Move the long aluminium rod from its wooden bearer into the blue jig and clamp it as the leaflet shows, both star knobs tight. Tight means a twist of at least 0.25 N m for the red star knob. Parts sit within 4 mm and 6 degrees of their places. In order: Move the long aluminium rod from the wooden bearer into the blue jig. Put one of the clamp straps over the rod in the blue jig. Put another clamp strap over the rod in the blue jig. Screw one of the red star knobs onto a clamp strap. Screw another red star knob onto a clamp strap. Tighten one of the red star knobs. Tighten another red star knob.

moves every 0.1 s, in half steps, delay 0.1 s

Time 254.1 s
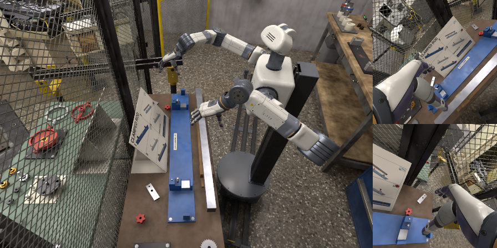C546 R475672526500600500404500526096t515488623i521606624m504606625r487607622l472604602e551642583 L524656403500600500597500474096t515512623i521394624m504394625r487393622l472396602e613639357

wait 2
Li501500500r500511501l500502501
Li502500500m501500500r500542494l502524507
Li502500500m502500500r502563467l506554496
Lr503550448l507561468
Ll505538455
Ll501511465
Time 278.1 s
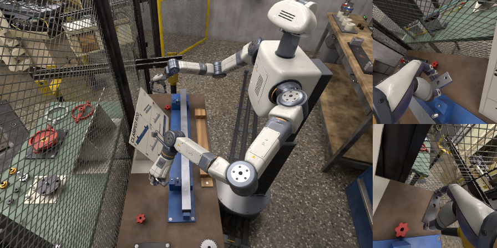C546 R457714536499600500405499531087t515498624i523600626m506599625r490542556l478541551e557686555 L472714370499600500556500583025t515473624i524434625m506434625r490459557l478459551e548653335

R594500467498470499500 L563502513499446497500r500498499e494518513
R592500465498470499500 L563500513498446499500
R587502470500472500500 L560500514498450499500
R578502473500476500500 L553502509500456500500e496504507
R555510480498484499500 L538512507501468498500e495498504
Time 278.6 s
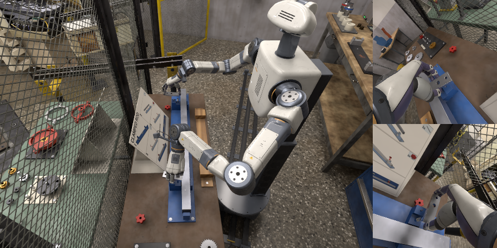C546 R480714527499600500400499506087t515498624i523600626m506599625r490542556l478541551e575686566 L488714373499600500513500599025t515473624i524434625m506434625r490457556l478458551e547657338

R531518488499490497500 L521518504501482498500
R513516494 L508518503499492497500
R506508499 L502508501
L502502501500498500500
hold
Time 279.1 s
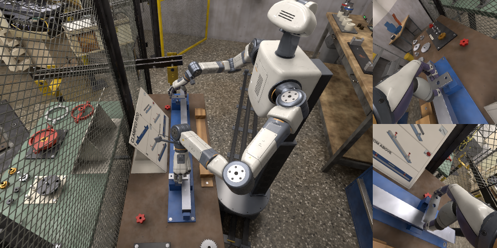C546 R488717524500600500400500497087t516498624i523600626m506599625r490542556l478541551e582685569 L493717374500600500498500600025t515473624i524434625m506434625r490457556l478458551e547658339

hold
hold
hold
R500500500 L500500500
R503502499500498500500 L503502499500498500500
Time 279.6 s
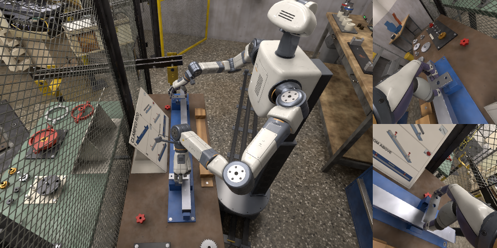C546 R488717524500600500400500497087t515498624i523600626m506599625r490542556l478541551e582685569 L493717374500600500497500600025t515473624i524434625m506434625r490457556l478458551e547658339

R504506498 L503506499498496499500
R503508499501500498500 L502508501
R503510499 L500510500t503477493i497513496
R500510500 L500510500
R501510498 L500512500
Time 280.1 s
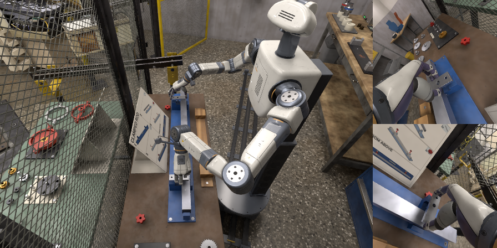C546 R489720524501600500400501497087t515498624i523600626m506599625r490542556l478541551e582685568 L493719374501600499495501600025t515473624i524434625m506434625r490457556l478458551e547659340

R500510500 L502510501
R502510501 L502510501
R502510501 L502510501
R501510498 L500510500
R501510498 L500510500
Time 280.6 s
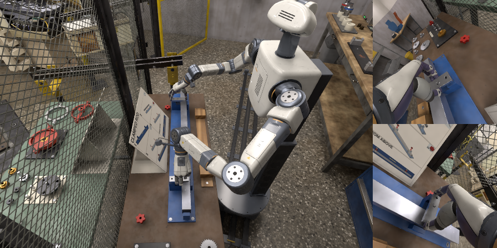C546 R489722524501600500400501497087t515498624i523600626m506599625r490542556l478541551e583686568 L493723374501600500495501600025t515473624i523434625m506434625r490457556l478458551e547661340

R500508500 L501508498
R502502501
hold
hold
hold
R500502500t500513501i500495501m500492500 L500502500t501488497i499506498m500506498
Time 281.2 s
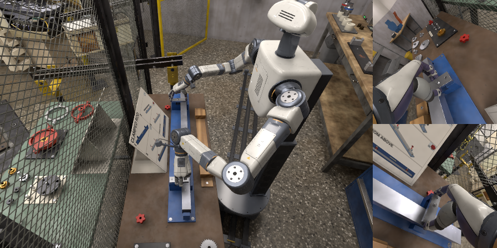C546 R489724524501600500400501497087t516498624i523600626m506599625r490542556l478541551e583687567 L493724374500600500495500600025t515473624i523434625m506434625r490457556l478458551e547661341

Rt500501500i500499500m500500501 Lt500499500i500500501m500501500
Rt500498500i500502500m500502500 Lt500502500i500498500m500498500
Rt500496500i500504499m500504500 Lt500504500i500496500m500496500
Rt500493499m500506500r500499502l500499501 Lt500504500i500495500m500495500
Rt500494499i500503499m500504500r500497503l500498505 Li500496500
Ri500501500r500499506
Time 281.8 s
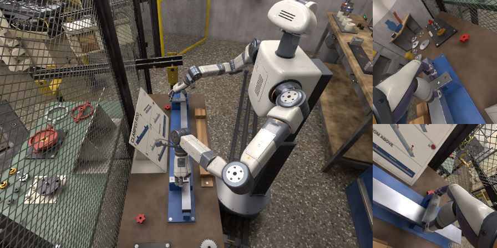C546 R489724524501600500400501497096t515492624i523604625m506604626r490542556l478541551e584687567 L493724374501600500495501600033t515478624i523430625m506431625r490457556l478458551e547661341

Rr500500504 Lm500497501
Rr500499503l501500502 L500500500m500498500
Rr500500502 Lm500498500
Rr500500502l500500502 Lm500498500
Rr500500502l500500502 Lm500499500
Rr500500502 Lm500500501
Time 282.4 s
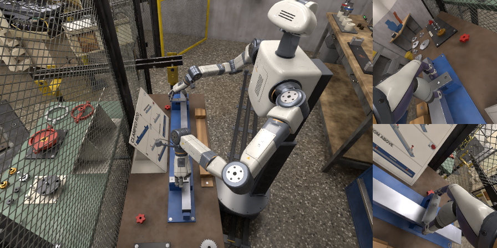C546 R489724524501600500400501497096t515488623i523604625m506606625r490540564l478539557e583687567 L493724374501600499495501600037t515479624i523428625m506427625r490457556l478458551e547661341

Rr500500502l500500502
Lm500501500
hold
Rl501500500
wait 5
R500486500 L500486500t500511500i500489500m500488500r500502504l500502504
R500464500 L500462500m500486500r500501504l500501503
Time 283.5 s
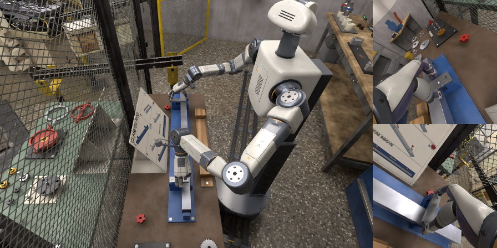C546 R489724524501600500400501497096t515488623i523604625m506606625r490540566l479539559e583687567 L493724374501600499495501600037t515480624i523427625m506428625r490457556l478458551e547661341

R500436500 L493442493500506500500i501492500m500490500r500502507l501502506e496466483
R500414500500498500500 L478436479502518501500t500503500m500498500r500501504e497446475
R493406500500488500500 L462448462500532500500r500500503l500500503e503440469
R479412499500472500500 L451472450500544500500i500499500r500500502l500500502e513452468
R468432499500456500500 L442494445500550500500r500500502l500500502e522466469
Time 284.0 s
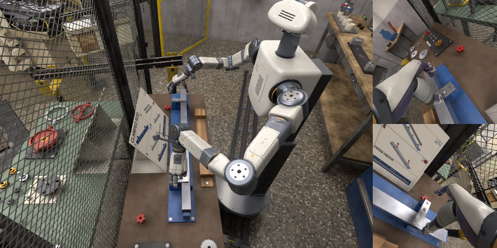C546 R488705524500600501400500491096t515488623i523604625m506606625r490540566l479539559e578682571 L488711369500600500511500599058t515490624i524417626m506416625r490459563l478460558e547652336

R458456500500442500500 L439500443500552500500
R453478499500434500500t500516501i500489500m500489500 L438500440500552500500r500500502
R453496499497434501500 L440500441502552501500
R453508499497434501500t500513501i500489500m500489500 L438500440501552503500
R453522499499434502500t500509500i500489500m500488500 L438500440501552503500
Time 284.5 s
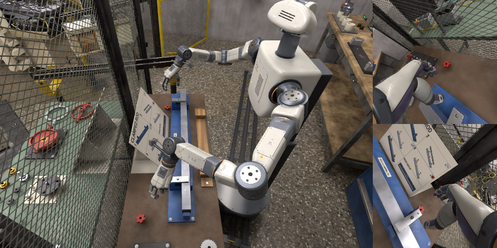C546 R477697524500600500419500442077t515503625i523593625m506596625r490540566l479539559e567674573 L472711354501600500554499584059t515490624i524417626m506416625r490459566l479461559e552645329

R459538498499442502500i500495500m500489500 L437502442502552501500
R468558499499456502500i500496500m500495500 L437502442502552501500
R481570500500472500500t499500500i501500500 L441508444501552503500e502492497
R493572500500486500500t500506500i500496500m500497500r500501499l500500499 L443520444501550503500e492498505
R497570501t500501500i500498500m500498500r500501500l500499500 L454540453501542503500e483510513
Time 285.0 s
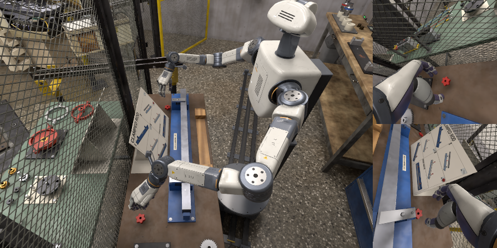C546 R469710524500600499448500415061t515509625i524586626m506586626r490540566l479539559e556675566 L457712340501600500586499551059t515490624i524417626m506416625r490459566l479461559e555643327

R500570500t500508499i500496500m500495499r500500499l500500499 L470560469499528502500
R500572500502500501500t500498500i500500499m500500499r500500501l500500501 L483572485499514502500
R500570500i500501500m500501500 L492576495
R500562500i500501500 L498568499
R500548500 L502556501
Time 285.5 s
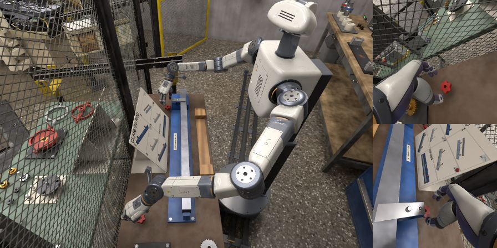C546 R469728523500600500449500414057t515511625i524584625m506583625r490540566l479539560e558680562 L451728334501600500594499535059t515490624i524417626m506416625r490459566l479461559e551648331

R500532500 L502536501
R500518500 L500520500
L498508499
R500502500 L500504500
hold
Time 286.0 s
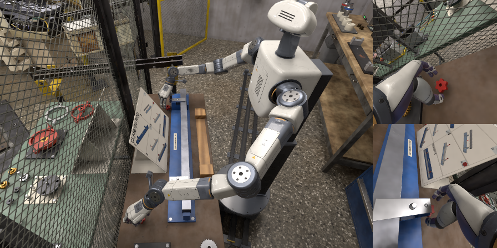C546 R469734524500600500449500414058t515511625i524583625m506584625r490540566l479539560e558682560 L451734334500600500594500535059t515490624i524417626m506416625r490459566l479461559e549653334

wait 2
R501514503 L501514503500502500500
R501528503500502500500t500505500i500495500m500495500 L501528503t500495500i500505500m500505500
R502534501 L501534503
R500526500i500495500m500495500 L500526500t500495500i500505500m500505500
R500516500t500504500i500495500m500495500 L500516500t500496500i500505500m500505500
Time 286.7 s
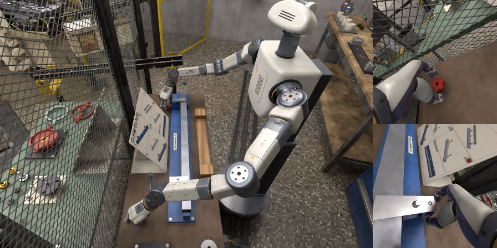C546 R469739524500600500448500415051t515514625i524579625m506580625r490540566l479539560e558684558 L451739335500600500594500534052t515487624i524420626m506420625r490459566l479461559e548655336

Rt500504500i500495500m500495500 Lt500496500i500505500m500505500
Rt500504500i500495500m500495500 Lt500496500i500505500m500505500
Rt500504500i500495500m500495500 Lt500496500i500506500m500504500
Rt500505500i500495500m500495500 Lt500496500i500506500m500505500
Rt500505500i500495500m500495500 Lt500496500i500506500m500504500
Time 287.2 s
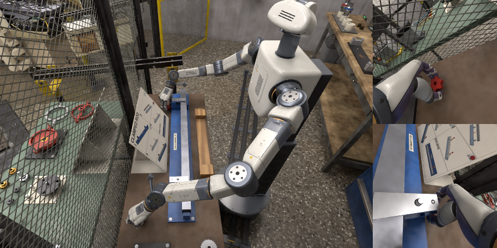C546 R469741524500600500448500415038t515519625i524572625m506573625r490540566l479539560e558684558 L451741335500600500594500534039t515481624i524428626m506427625r490459566l479461559e548656337

Rt500502500i500499500m500499500 Lt500501500i500501500m500505500
Rt501511497i499496498m500496498r500500498l500500499 Lt500494499i500503499m500502499r500500499
Rt502521494i499491497m500491496r500500497l500500497 Lt501483497i499508498m500505498r500500497l500500498
Rt502527492i499487497m499488496l501500497 Lt502473493i498512497m500509497l501500497
Rt502525493m499488496r500500497 Lt502473492i498513496m499511496r500500497
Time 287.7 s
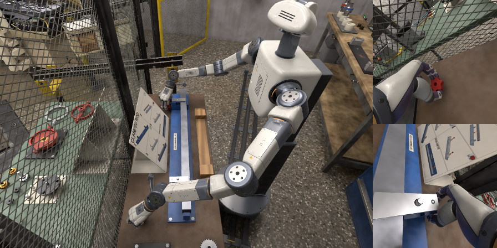C546 R469741524500600500448500415033t516522624i524570625m507570625r490540564l479539558e558684558 L451741335500600500594500534034t515479624i524431626m506430625r490459564l478461558e548656337

R500496500t501521495i499488498m499489497r500500497l501501497 L500496500t503473492i498515496m499512496r500500497l501499498
R500480500t501517496i499491498m500491497 L500478500m499513496l500500498
R500460500t501518496r500500497l500500498 L500454500r500500497l500500498
R500438500r500500497l500500498 L500430500l500500498e514460473
R500422500500498500500l500500498 L504412500r500500497l500499498e517452468
